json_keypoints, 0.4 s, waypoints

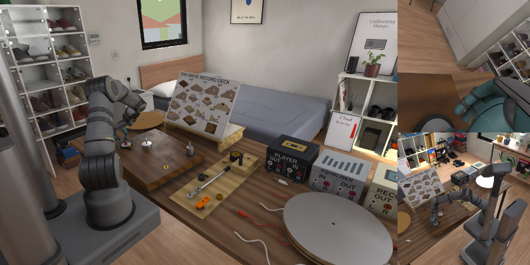R 350 389 869, 0 0 -100, -50 87 0, 20, tips 14 24 104, 18 56 105, 3 57 105. Base. Camera -183 -587 1417, 67 59 -44, 65 -76 -2
{"arm": {"points": [349.9, 388.2, 989.2, 360.4, 371.2, 869.2, 340.5, 405.9, 869.2], "thumb": [13.6, 23.8, 103.9], "index": [18.3, 56.2, 105.2], "middle": [3.4, 56.8, 105.2]}, "base": [0.0, 0.0, 0.000]}

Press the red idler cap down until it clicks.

{"arm": {"points": [348.4, 388.7, 976.5, 360.6, 368.9, 856.8, 338.9, 406.6, 856.2], "thumb": [12.4, 20.1, 105.5], "index": [18.2, 56.3, 105.1], "middle": [3.5, 56.9, 105.1]}, "base": [-0.1, -0.1, -0.001]}
